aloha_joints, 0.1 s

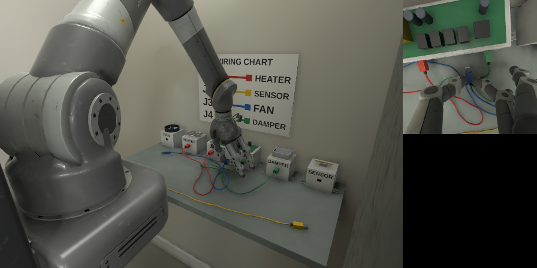R joints -20 44 -22 106 -140 -31 -88, 636 19 59, 16 -1 -99, -29 -96 -3, 9, tips 0 -18 175, 30 95 177, 0 14 177, -30 95 176. Torso joints 875. Base. Camera -107 -310 467, 81 48 -35, 50 -87 -2
[-0.348, 0.772, -0.383, 1.843, -2.452, -0.537, -1.538, 0.06, 0.000, -0.018, 0.175, 0.030, 0.095, 0.177, 0.000, 0.014, 0.177, -0.030, 0.095, 0.176, 0.875, 0.000, 0.000, 0.000]

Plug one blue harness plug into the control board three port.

[-0.348, 0.812, -0.399, 1.763, -2.453, -0.624, -1.490, 0.00, 0.000, 0.008, 0.162, 0.030, 0.095, 0.177, 0.000, -0.022, 0.157, -0.030, 0.095, 0.177, 0.875, 0.000, 0.000, 0.000]
